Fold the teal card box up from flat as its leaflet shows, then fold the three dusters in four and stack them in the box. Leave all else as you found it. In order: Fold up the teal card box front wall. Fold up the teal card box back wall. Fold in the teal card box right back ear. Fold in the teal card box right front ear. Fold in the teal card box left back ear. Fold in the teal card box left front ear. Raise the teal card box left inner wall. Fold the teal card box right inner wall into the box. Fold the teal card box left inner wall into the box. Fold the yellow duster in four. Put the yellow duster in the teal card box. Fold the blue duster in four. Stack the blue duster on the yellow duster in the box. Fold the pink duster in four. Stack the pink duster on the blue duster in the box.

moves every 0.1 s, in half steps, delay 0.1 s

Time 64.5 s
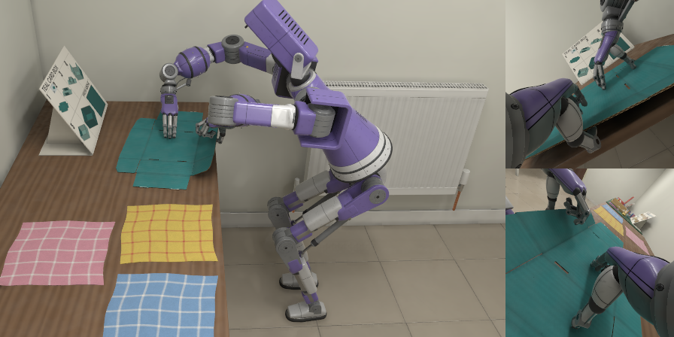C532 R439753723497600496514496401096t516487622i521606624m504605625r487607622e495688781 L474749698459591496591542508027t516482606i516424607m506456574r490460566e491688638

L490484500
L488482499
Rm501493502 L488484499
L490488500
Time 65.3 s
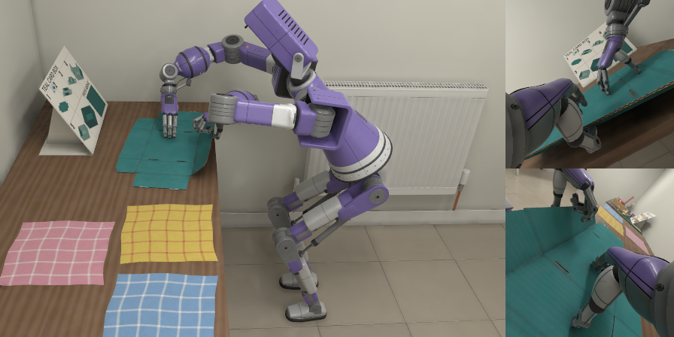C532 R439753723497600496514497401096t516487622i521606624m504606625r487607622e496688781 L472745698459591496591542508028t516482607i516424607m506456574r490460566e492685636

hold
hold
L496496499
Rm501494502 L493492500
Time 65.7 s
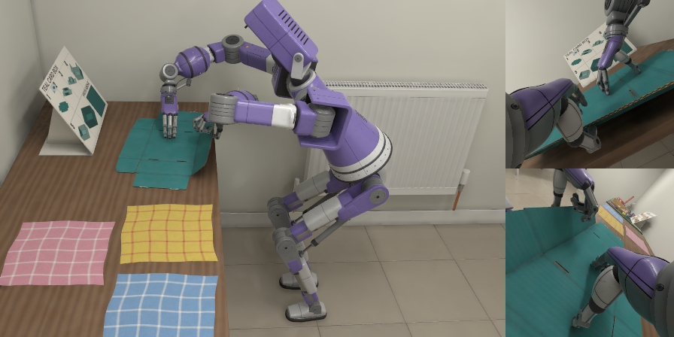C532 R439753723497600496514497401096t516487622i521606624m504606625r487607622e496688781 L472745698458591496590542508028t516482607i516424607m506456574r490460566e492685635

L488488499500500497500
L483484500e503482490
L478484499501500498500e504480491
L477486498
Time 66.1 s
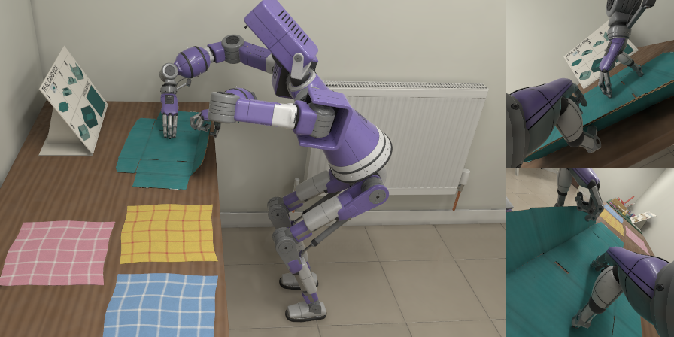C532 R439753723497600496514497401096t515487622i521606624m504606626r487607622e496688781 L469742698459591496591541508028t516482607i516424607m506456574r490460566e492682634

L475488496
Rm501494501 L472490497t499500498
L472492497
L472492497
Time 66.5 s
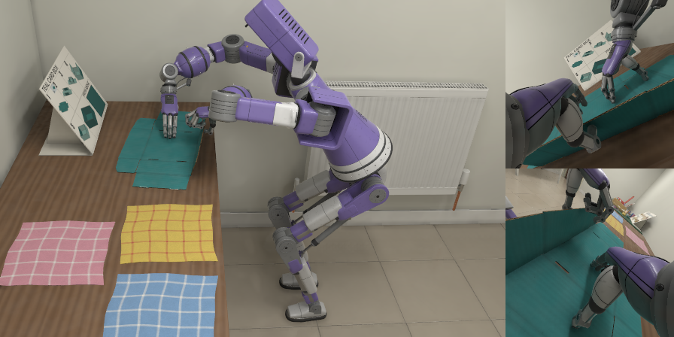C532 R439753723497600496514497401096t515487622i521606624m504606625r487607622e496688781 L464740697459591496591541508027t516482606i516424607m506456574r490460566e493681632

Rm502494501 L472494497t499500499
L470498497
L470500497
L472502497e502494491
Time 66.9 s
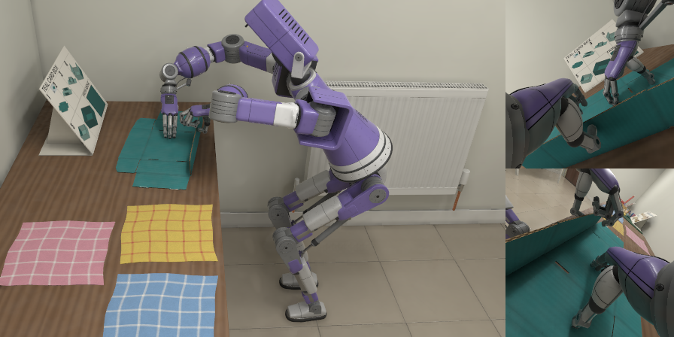C532 R439753723497600497514497401096t515487622i521606624m504606625r487607622e496688781 L459738697459591496591541508028t516483606i516424607m506456574r490460566e493680630

L474502498
Rt503504501 L478504499
L486504499
Rm502494502
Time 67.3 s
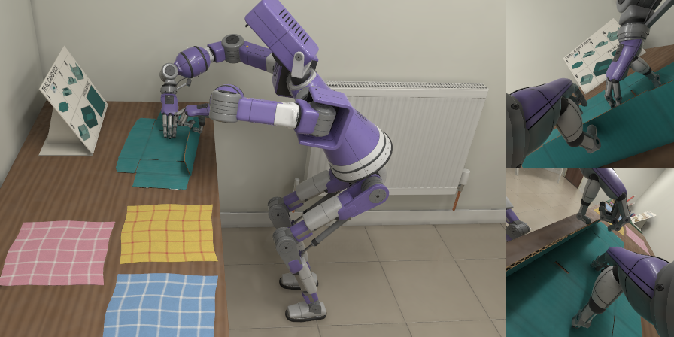C532 R439753723497600497514497401096t515487622i521606624m504606625r487607622e495688781 L455738696459591496591541509028t516482606i516424607m506456574r490460566e493680629

hold
Lt500500499
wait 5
L503506500
L507506500
Rm502495501 L514508501
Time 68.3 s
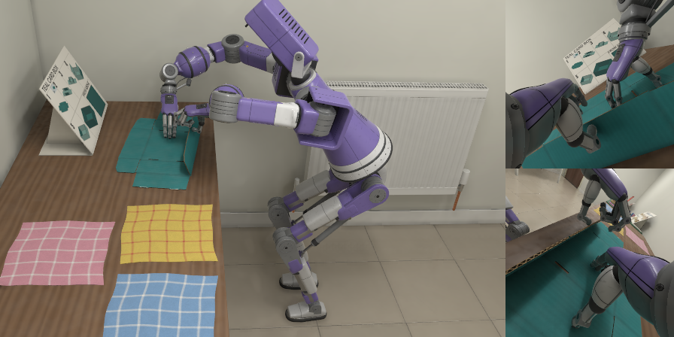C532 R439753723497600496514497401096t516487622i521606624m504606625r487607622e496688781 L455738696459591496591541509027t516482606i516424607m506456574r490460566e493680629

L520508503
L520508503t501501500
L520506503
L516504502
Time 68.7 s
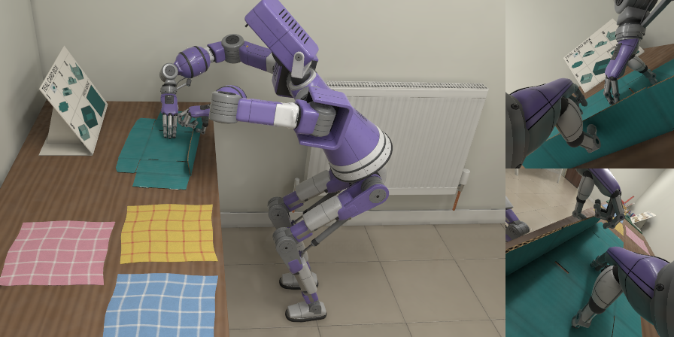C532 R439753723497600497514497401096t516487622i521606624m504606625r487607622e496688781 L459739696459591496591541508027t516482606i516424607m506456574r490460566e493681630

L510504503e500492507
L505504504t500501500e500492507
Le499500504
hold
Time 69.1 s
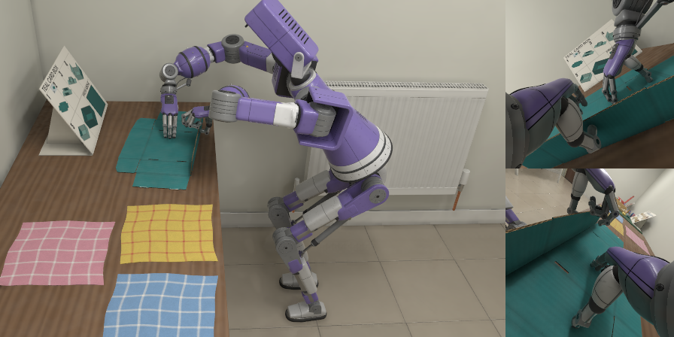C532 R439753723497600497514497401096t516487622i521606624m504606625r487607622e496688781 L462740697459591496591541508028t516483606i516424607m506456574r490460566e493680631

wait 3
Rm501496502 Lt500499499
hold
hold
L491498498
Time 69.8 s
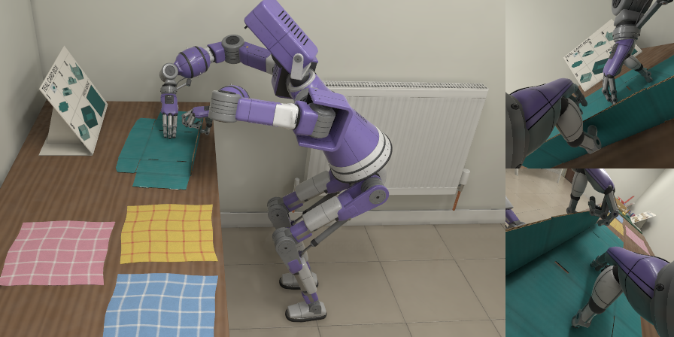C532 R439753723497600496514497401096t516488622i521606624m504606625r487607622e496688782 L462740697459591496591541508028t516483607i516424607m506456574r490460566e493680631

L484496498499500502500
L474494498t500499499
L468496499
L467498498
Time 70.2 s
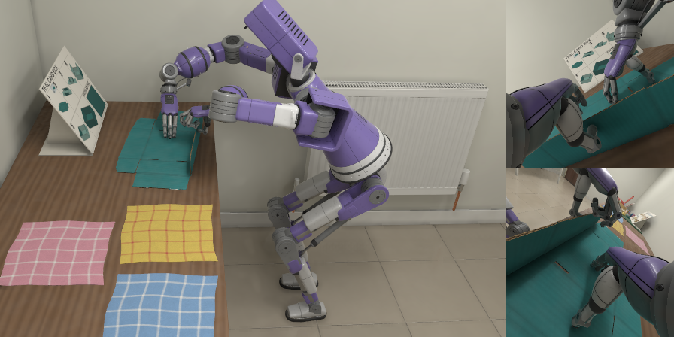C532 R439753723497600496514497401096t516488622i521606624m504606626r487607622e496688782 L459739697459591495591542508028t516483606i516424607m506456574r490460566e493680630

L465504496
L465508496e501500496
L465512496e501498496
L468516496
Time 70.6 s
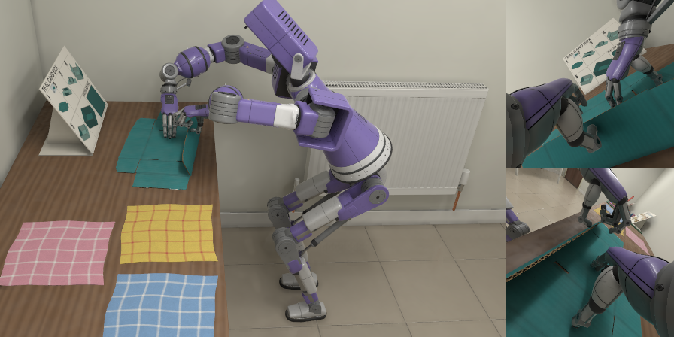C532 R439753723497600496514497401096t516488622i521606624m504606626r487607622e496688781 L452739696459591495591542508027t517482606i516424607m506456574r490460566e493680629

Rm502496501 L470520497
L476518499t499500500
L481514498
hold
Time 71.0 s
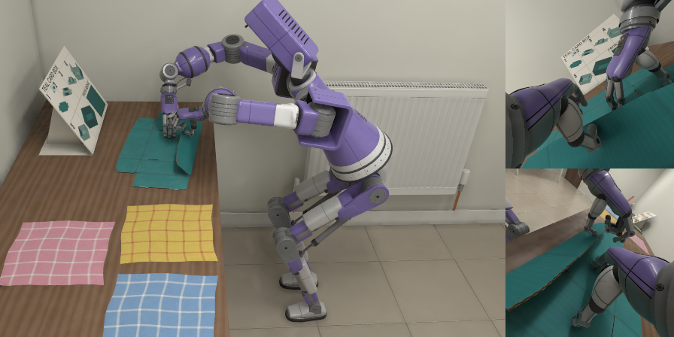C532 R439753723497600496514497401096t516488622i521606624m504606626r487607622e496688781 L447742695459591495591541508027t516482606i516424607m506456574r490460566e493682629

hold
Rm502496501
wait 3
Rm502496501
hold
hold
L500504497
L507500498
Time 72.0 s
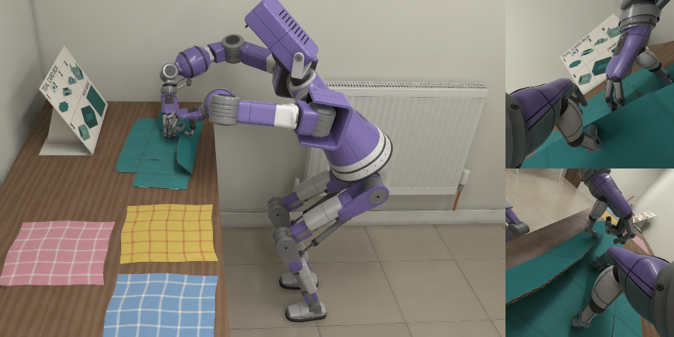C532 R439753723497600497514497401096t515488622i521606624m504606625r487607622e496688781 L447742696459591496591541508028t516483606i516424607m506456574r490460566e493682629

L516496499
L524494501t500501500
L530492503
L529492504t501501500e500490503
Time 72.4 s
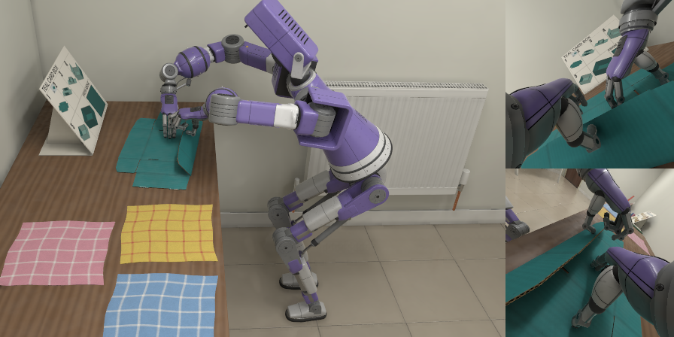C532 R439753723497600497514497401096t516488622i521606624m504606625r487607622e495688781 L451741695459591496591542508027t516482606i516424607m506456574r490460566e493681628

L529496504e500490510
L529500504
L530502503
L528502503
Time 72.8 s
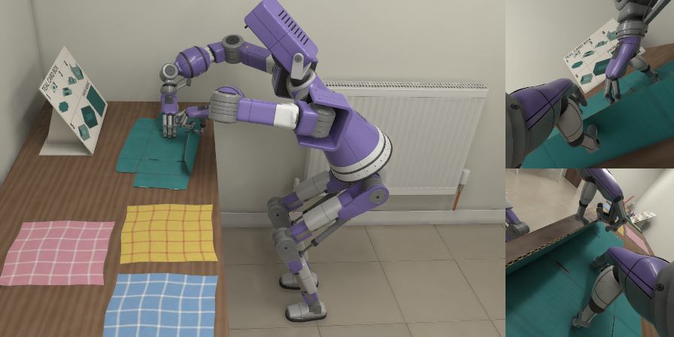C532 R439753723497600497514497401096t516488622i521606624m504606625r487607622e496688781 L457740696458591496590542508028t516483606i516424607m506456574r490460566e493680630

Rm501496501 L523506502
L516506502
L509504502
hold
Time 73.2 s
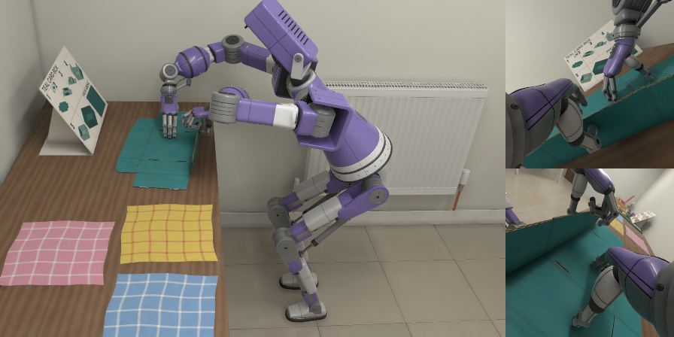C532 R439753723497600497514497401096t516488622i521606624m504606625r487607622e496688781 L462740696459591496591542508028t517483606i516424607m506456574r490460566e493681631

L499502502
hold
hold
hold
L497502500
hold
hold
Rm501496502
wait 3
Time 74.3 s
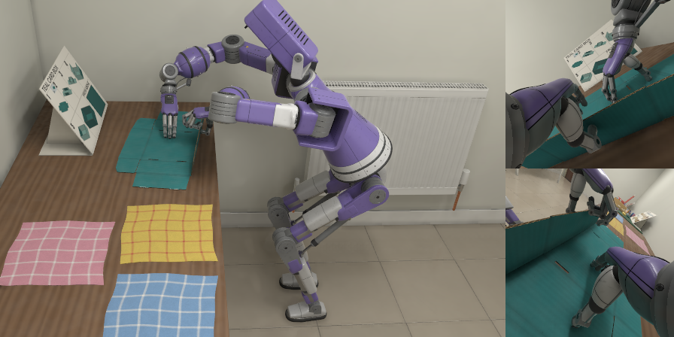C532 R439753723497600496514497401096t516488622i521606624m504606626r487607622e496688781 L462740697459591496591542508028t517483606i516424607m506456574r490460566e493681631

hold
hold
L497502500
hold
Rm501496501
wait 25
Rm502496501
hold
hold
hold
hold
Rm501496501
hold
hold
hold
hold
hold
R503522502 Lt500500501
R503512502501506496500 Lt499500500i501505500
R502498501502514494500 L500502500
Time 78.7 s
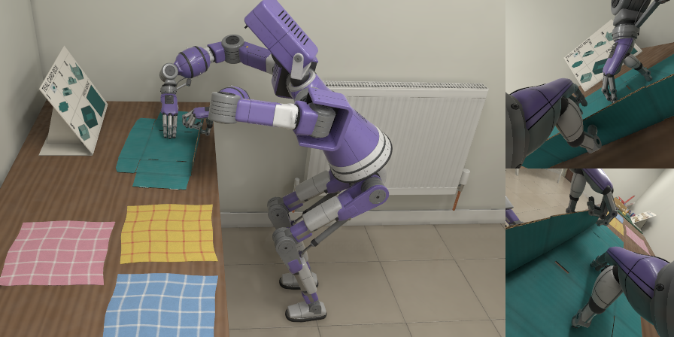C532 R439753723498600497513497401096t516488622i521606624m504606625r487607622e496688781 L462740697459591496591542508028t517483607i516424607m506456574r490460566e493681631

R497478498504522495500 L503502502500502500500i501505501
R491460496504530495500t501501501 L506502502i500504501
R489460494502534497500t498498501m499502500 L507504500500504500500i500505500
R488472496502534497500t497497500m499503499 L507504500i500505500
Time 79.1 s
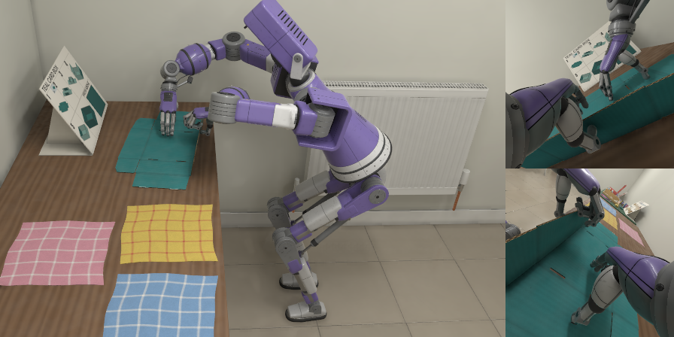C532 R438748722501600499496499400096t518491623i521606624m505603626r487607622e497683783 L463741697459591496591542507024t516483606i517431608m506456574r490460566e493682631

R488480496501534498500m499503499 L506504502500502500500i501505500
R486482495501534498500 L506502502500502500500i501505500e500494500
R484484495503532500500 L506502499501504498500i501505500e503492500
R482484494503532500500 L506502499i500505500e501498498
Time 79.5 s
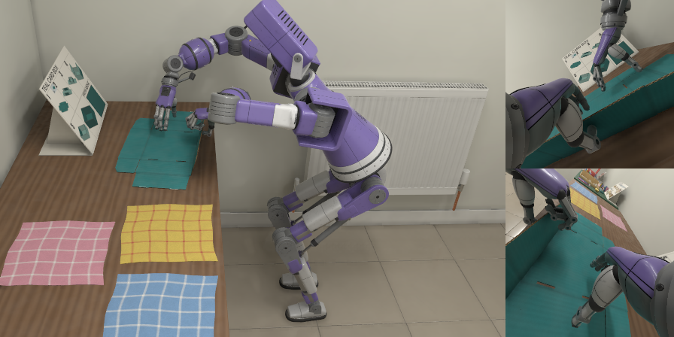C532 R435743722502600500471501404096t515488623i521606624m504606625r487607622e499678783 L464741697459591497591542505021t516483606i518437608m506456574r490460566e493681631

R482486494500534500500 L507504500500502500500i500505500e500500497
R481486496500534500500 L506504502500502500500i500505500
R476482495500534500500 L506502502500502500500i501505500
R479494494501532498500 L507506500500502500500i501505500
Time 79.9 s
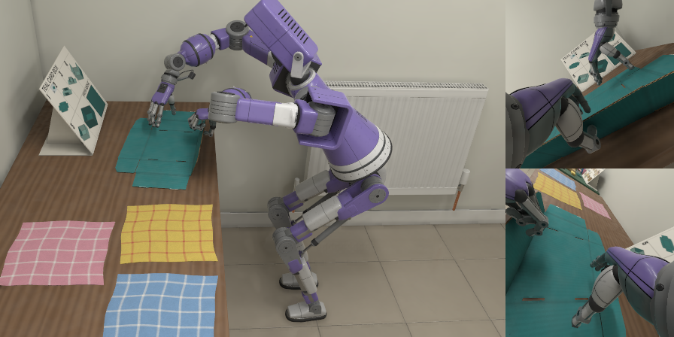C532 R432740721502600500451501413096t515488623i521606624m504606625r487607622e499673782 L465741697459591498591541504019t516483606i518442608m506456574r490460566e493681631

R475490494503534500500 L507502500500504500500i501505499
R476490495503534500500e494480478 L507502500t501497500i500502499
R474492495503532500500e496488482 L506502499500502500500t501493499i501504497m500500498r500500498
R472494494501532498500e491492478 L504502501500502500500t501496500i500502500m500500501r501500500
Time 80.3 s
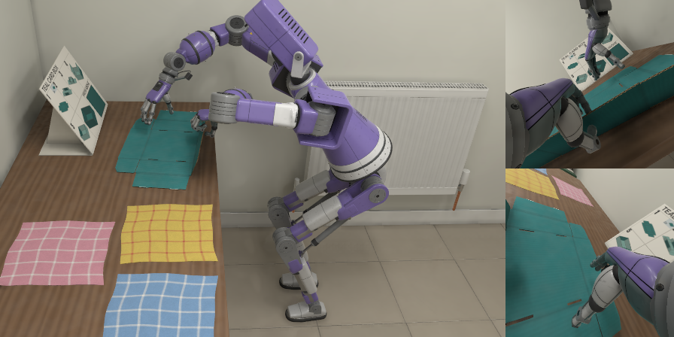C532 R427738719504600501431503427096t515488623i521606624m504606625r487607622e498667778 L467742697459591499591541502015t516482606i519447608m506456574r490460566e493682630

R468490493500534500500e489488474 L506502502t501495500m500500501r500500501
R470496493502534501500e488492473 L507504500501504498500t501495500r500500501
R468496493503534500500e484498471 L506504502
R468498493501532498500e484508475 L504502501t500495500
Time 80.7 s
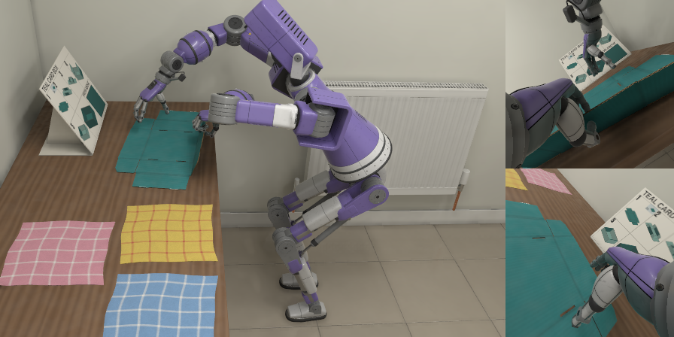C532 R420737718505600501414504449096t515488623i521606624m504606625r487607622e495666772 L468743698459591500591541500006t517474606i519449608m506457574r490460566e493682630

R472500494500526500500e486516485 L504502501500502500500t500495500
R480502497502520501500e486524492 L504502501t500495500
R490500497502510501500 Lt500495500
R497500500 Lt500497498i500504498m500500499r500500499
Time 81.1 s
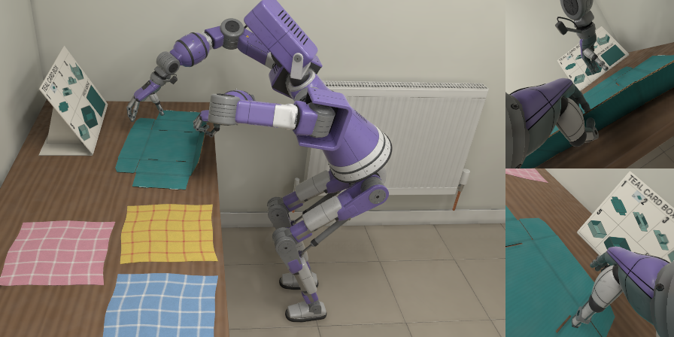C532 R415736717505600500407505463096t515488623i521606624m504606625r487607622e493669769 L469743698459591501591541499001t518469607i519449608m506457574r490460566e493682630

R500500500500500500500 Lt501493496i502508495m500500497r500500497
Lt501490494i502510493
Lm500500497r500500497
Lt501488494i502511493m500500497r500500497
